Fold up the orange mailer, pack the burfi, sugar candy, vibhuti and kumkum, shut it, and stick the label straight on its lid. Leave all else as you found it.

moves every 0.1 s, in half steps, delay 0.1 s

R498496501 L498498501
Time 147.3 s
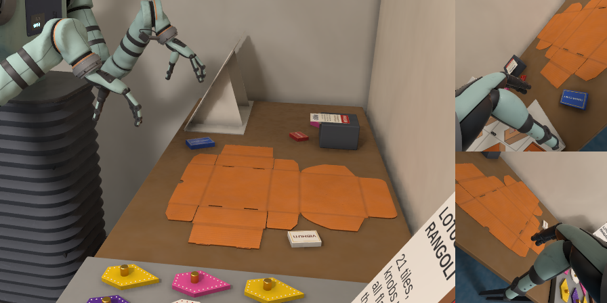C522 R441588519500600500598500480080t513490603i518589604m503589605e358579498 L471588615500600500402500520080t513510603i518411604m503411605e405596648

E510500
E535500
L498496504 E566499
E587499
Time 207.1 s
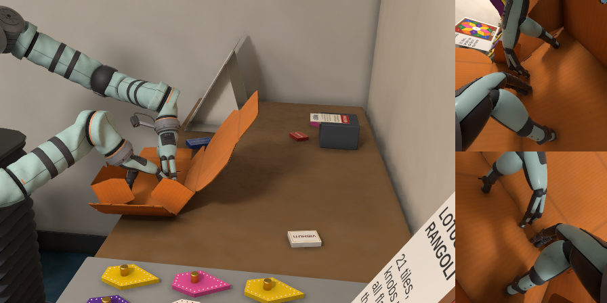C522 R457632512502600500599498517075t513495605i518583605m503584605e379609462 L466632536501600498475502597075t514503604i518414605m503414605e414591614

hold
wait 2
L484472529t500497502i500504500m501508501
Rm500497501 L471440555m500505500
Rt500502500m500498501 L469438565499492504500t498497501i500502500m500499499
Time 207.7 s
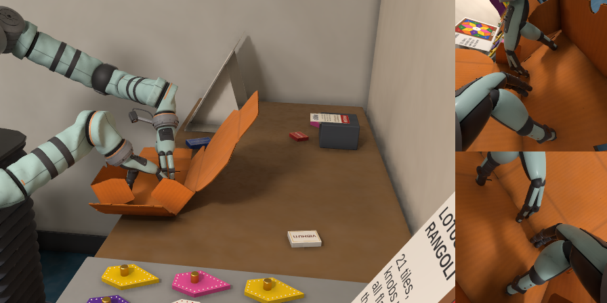C522 R457632512502600500599498517075t513495605i518583605m504583605e379609462 L464628540501600499474501597070t514502605i518417605m504420606e413590617

L471458567495484509500t499489500i500504501m500499499
L477474564492476511500t499502499i500503500m500502500
L480486559490470514500t499500500i500504500
L482490555488468514500t500487500i500512500m500508500
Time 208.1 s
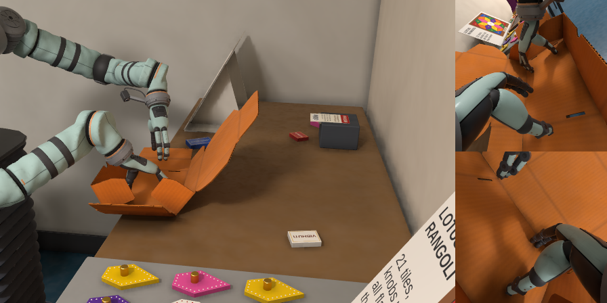C522 R457632512502600500599498517075t512495604i518583605m503583605e379609462 L458620554496600494460504592063t513497605i518421606m504420605e409587634

Rm501498501 L482490555488468514500t500498500i500502500m500504500
Rt501503500 L480492555488466514500t500501499i500501500m500503500
L481496553488466514500t500500499i500503500m500503500
L481498553488468512500t500502499i500501500m500502500
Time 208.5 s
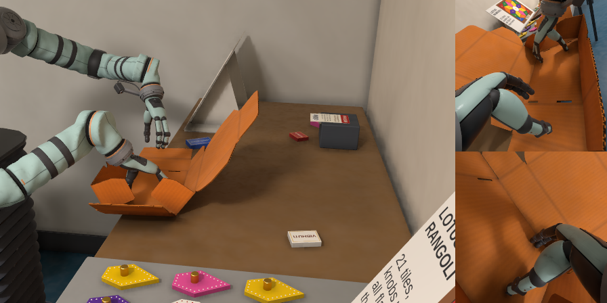C522 R457632512502600500599498517075t513495604i518583605m503583605e379609462 L453618566489598482438507578056t513494605i518426606m504425605e400586647

L479500553488468512500t500496500i500502500m500503500e450500546
L479500551488466514500t501484498i500510499m500507499e449498542
L477502550488466514500t500499500i500499500m500501500
Rt501502501 L465504539488468512500t500493499i500505499m500504499
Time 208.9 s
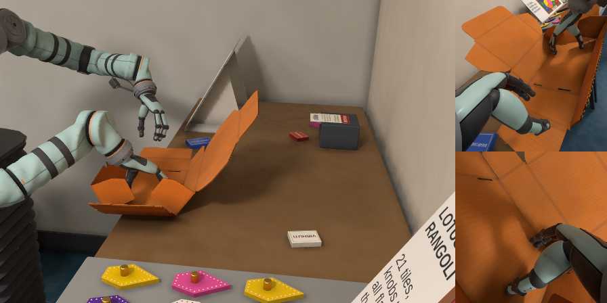C522 R457632512502600500599498517075t513496604i518583605m503583605e379609462 L449618578486594470419507559040t513485604i517433605m504431605e389585658

L453508527488468512500t499505500i500499500m500501500
L445512514488466514500
L440514505488468514500t500502500i500501500m500502500
L432516504491474509500t500497500i500502500m500500501
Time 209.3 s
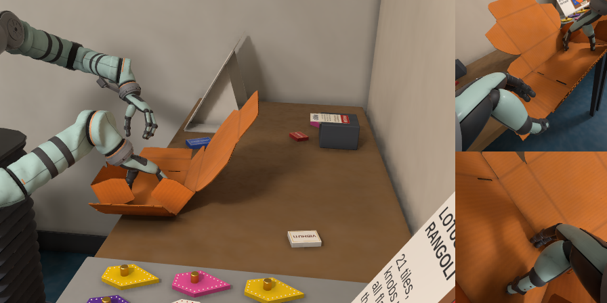C522 R457632512502600500599498517074t513496604i518583605m503583605e379609462 L439621583487589457407503536043t513488604i517433605m504432605e376584666

Rt500502501 L427518498493480507500t501489499i500507499m500502500e437522511
L441518466t500496500i500504500m500504500e466548487
L467516436498498502500t500495500i500504500m500503500
L508504446492500503500t501483496i500511498m500507499
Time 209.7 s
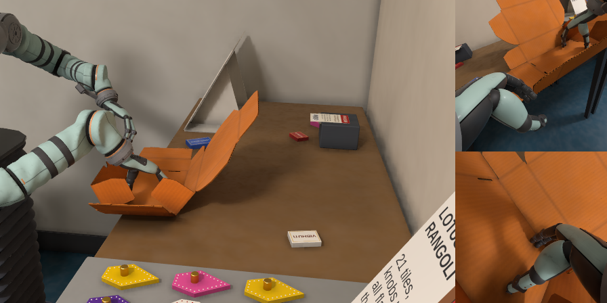C522 R457632513502600499599499517074t513497605i518583605m503583605e379609462 L425625578489586451403501524032t513482604i517438605m504435605e364590667

Rt501501500 L547490473484502502500t499500500i500501500m500501500
L557488478476502501500t499506501i500496500m500501500
Rt500501500 L550490469470500502500t499511502i500494501m500498501
Rt500501500 L528496454468500501500i500497501
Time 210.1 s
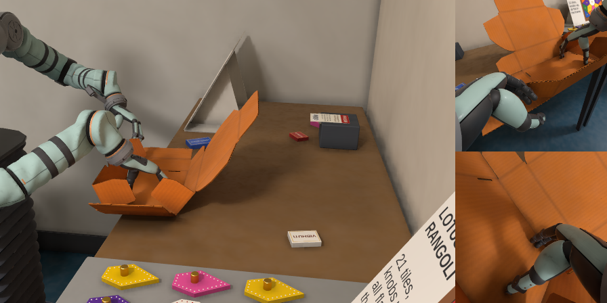C522 R457632513502600499599498517074t513496605i518583605m503583605e379609462 L434624570487578440403502524028t512480604i517440605m504438605e371596661

L510502440470500500500i500498500
Rm501498502 L497504434474500500500i501498500
Rt501501500 L495504436480502501500t500496500i501502500m500503500
L502504455t500495500i501503501m500505500
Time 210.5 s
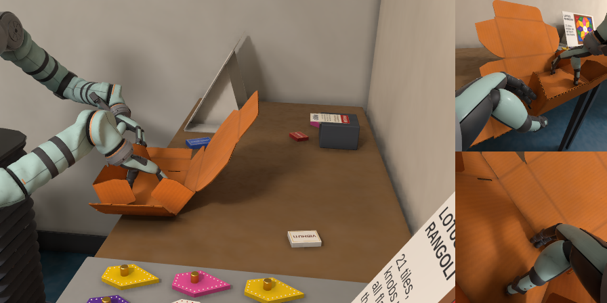C522 R457632513502600499599498517074t512496605i518583605m503583605e379609462 L436624557486564424403507524033t512484604i517439605m504437605e372605653

Rt501500500 L509502477496500501500t500495500m500505500
L512500486t500496500i500499500m500505500
Rm501499501 L514502488t500501500i500499500m500505500
L514502486m500505500
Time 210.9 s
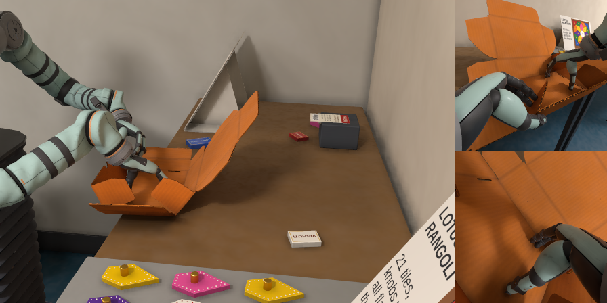C522 R457632512502600499599498517074t513496605i518583605m503583606e379609462 L438624552485561422403507524025t512480605i518440605m504444605e374609648

L514500486t501498500i500502500m500500499
Lt502481495i499511497m500503498
Lt504466487i499520493m500507497
Lt505460480i499524490m500512495
